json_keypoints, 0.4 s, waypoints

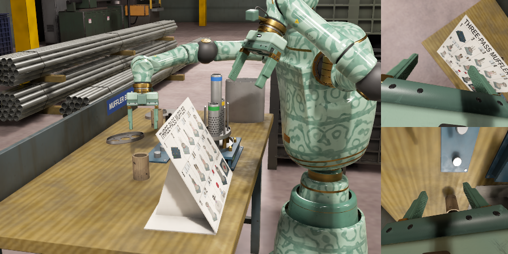R 670 -86 131, 3 24 -97, -99 14 0, 78. L 442 449 388, 50 16 -85, 30 -95 0, 110. Base. Camera 768 1585 602, -15 -95 -28, -99 16 -1
{"right": {"points": [666.4, -114.7, 247.5, 719.0, -92.5, 131.1, 621.6, -78.6, 131.3]}, "left": {"points": [382.7, 429.3, 490.6, 462.1, 386.6, 388.2, 422.8, 510.5, 388.4]}, "base": [0.0, 0.0, 0.000]}

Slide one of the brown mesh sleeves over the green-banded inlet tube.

{"right": {"points": [666.0, -114.6, 247.9, 718.6, -92.4, 131.5, 621.2, -78.6, 131.6]}, "left": {"points": [382.6, 429.3, 490.6, 462.0, 386.5, 388.2, 422.6, 510.4, 388.4]}, "base": [1.6, -4.1, 0.018]}
